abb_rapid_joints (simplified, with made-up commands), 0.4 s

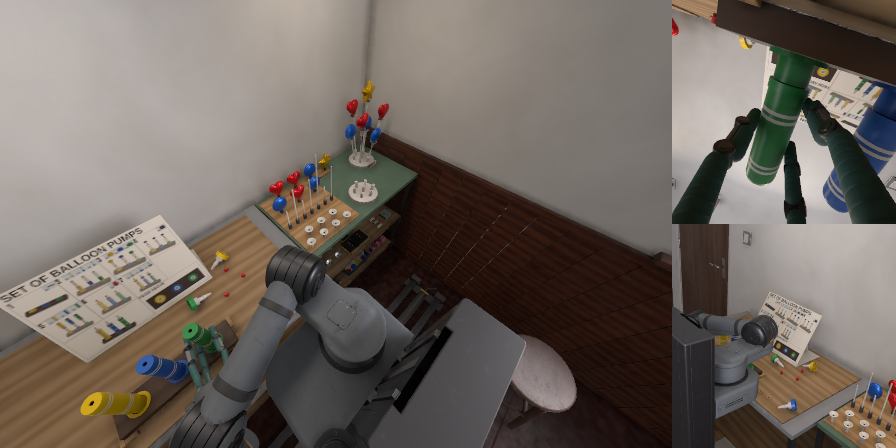R joints -7 -104 93 83 -98 112 80, 386 295 119, 99 -13 0, 7 50 -86, 59. Torso joints 809. Base. Camera -9 113 847, 45 -44 -78, -70 -71 0
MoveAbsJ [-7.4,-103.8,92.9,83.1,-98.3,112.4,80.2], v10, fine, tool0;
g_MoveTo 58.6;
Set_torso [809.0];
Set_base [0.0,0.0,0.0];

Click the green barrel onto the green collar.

MoveAbsJ [-7.7,-103.6,92.8,83.4,-98.2,112.5,80.4], v10, fine, tool0;
g_MoveTo 49.6;
Set_torso [807.3];
Set_base [0.0,0.1,0.0];
